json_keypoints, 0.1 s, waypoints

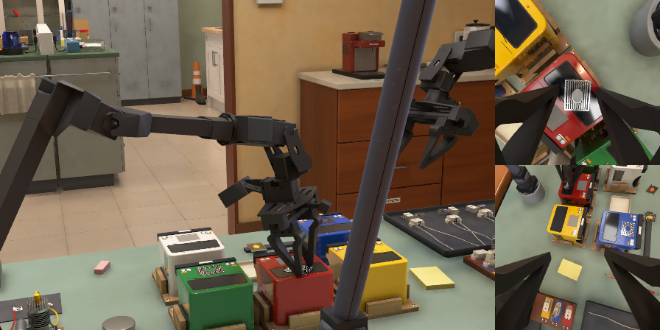R 269 -279 212, -17 52 -84, 98 21 -7, 66. L 184 -29 95, -12 -12 -99, -69 72 0, 45. Camera -676 387 494, 91 -35 -25, -36 -93 -2
{"right": {"points": [289.9, -341.3, 311.9, 227.4, -287.8, 214.5, 311.3, -269.8, 208.6]}, "left": {"points": [198.8, -14.6, 213.3, 161.4, -5.5, 95.1, 206.6, -52.4, 95.1]}}

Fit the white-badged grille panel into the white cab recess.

{"right": {"points": [290.2, -339.9, 312.9, 228.1, -287.9, 214.6, 311.7, -269.3, 209.0]}, "left": {"points": [197.4, -16.1, 213.7, 165.2, -11.4, 95.4, 200.8, -47.8, 95.3]}}
